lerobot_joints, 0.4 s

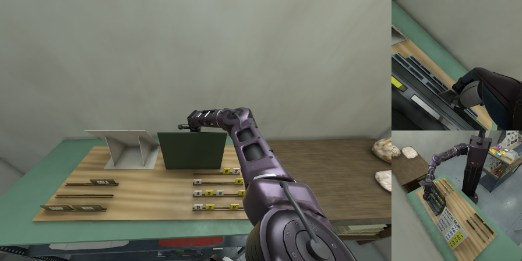R joints 89 45 -121 55 90 -49 51, 594 -382 137, -22 15 -96, 80 -55 -26, 0, tips 13 32 104, 20 44 105, 5 44 105, -8 36 47, -18 35 43. Torso joints 789. Base. Camera 121 -54 682, 63 -46 -63, -59 -81 0
{"j1.pos": 89.0, "j2.pos": 44.8, "j3.pos": -120.8, "j4.pos": 55.2, "j5.pos": 89.6, "j6.pos": -48.9, "j7.pos": 51.3, "grip.pos": 0, "thumb_x.pos": 12.8, "thumb_y.pos": 31.5, "thumb_z.pos": 104.4, "index_x.pos": 19.9, "index_y.pos": 44.0, "index_z.pos": 105.5, "middle_x.pos": 5.2, "middle_y.pos": 44.4, "middle_z.pos": 104.7, "ring_x.pos": -8.4, "ring_y.pos": 36.0, "ring_z.pos": 46.9, "little_x.pos": -18.1, "little_y.pos": 35.3, "little_z.pos": 43.0, "t1.pos": 788.9, "forward.pos": 0.0, "left.pos": 0.0, "turn_left.pos": 0.0}

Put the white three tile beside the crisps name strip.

{"j1.pos": 89.2, "j2.pos": 45.7, "j3.pos": -121.6, "j4.pos": 58.3, "j5.pos": 87.7, "j6.pos": -48.3, "j7.pos": 54.3, "grip.pos": 0, "thumb_x.pos": 13.8, "thumb_y.pos": 39.3, "thumb_z.pos": 102.1, "index_x.pos": 18.6, "index_y.pos": 38.9, "index_z.pos": 103.6, "middle_x.pos": 4.9, "middle_y.pos": 40.8, "middle_z.pos": 102.9, "ring_x.pos": -8.6, "ring_y.pos": 35.3, "ring_z.pos": 47.2, "little_x.pos": -17.7, "little_y.pos": 35.3, "little_z.pos": 43.2, "t1.pos": 788.8, "forward.pos": 0.0, "left.pos": 0.0, "turn_left.pos": 0.0}
